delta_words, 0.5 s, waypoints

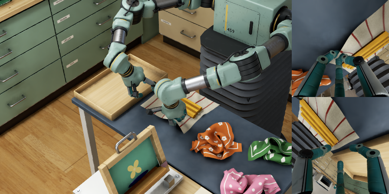R -59 1235 1450, 43 85 31, -85 26 46, 54, tips 0 -35 146, 30 18 147, -30 17 147. L 60 1291 1321, 15 92 36, -62 -19 76, 0, tips 0 3 146, 10 -3 150, -2 -6 147. Base. Camera 1324, -3 66 75, 100 5 0

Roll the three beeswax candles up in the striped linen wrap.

R away 1 open 1t500500500i500500500m500500500 L right 3 up 13 away 2 tipnear 3 tipleft 1 open 55t500470477i456522456m536526459 B500500500
